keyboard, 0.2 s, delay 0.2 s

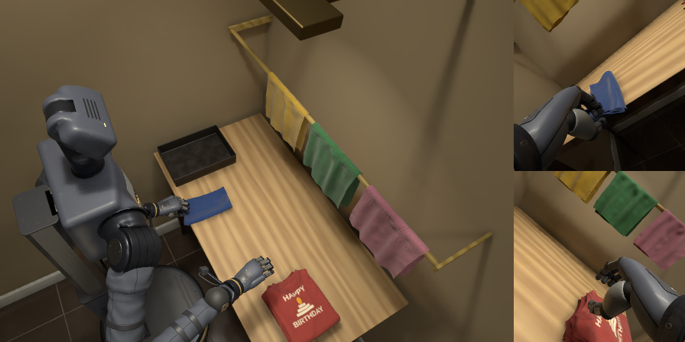R 58 1245 493, 37 87 34, 63 -50 59, 44, tips 15 17 124, 21 76 125, 4 76 125, -13 76 122, -28 79 110. L -254 1438 816, 37 91 21, -79 43 -44, 5, tips 16 -41 121, 21 -59 124, 4 -62 124, -12 -60 122, -28 -61 109. Base. Camera 2248, 3 81 59, 100 -4 0

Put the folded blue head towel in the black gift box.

L> a1 s1 x5 thumb -1 -1 0 index 0 2 1 ring 0 2 0 little 0 2 0
